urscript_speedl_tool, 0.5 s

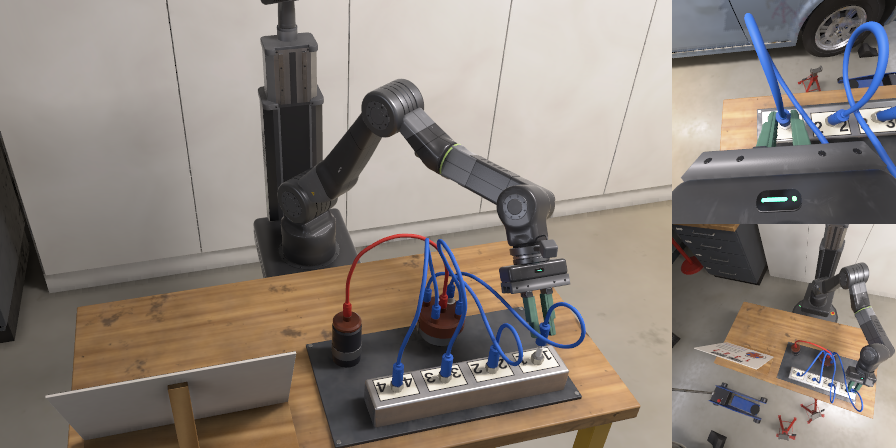R 371 904 908, 15 77 -62, -97 0 -24, 18. Base. Camera 1043, 0 59 80, 100 0 0

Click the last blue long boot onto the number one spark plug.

speedl(in_tool([-0.042, 0.001, 0.051, 0.00, 0.00, 0.00]), a=5)
rq_move(255)
set_base([0.000, 0.000, 0.000])
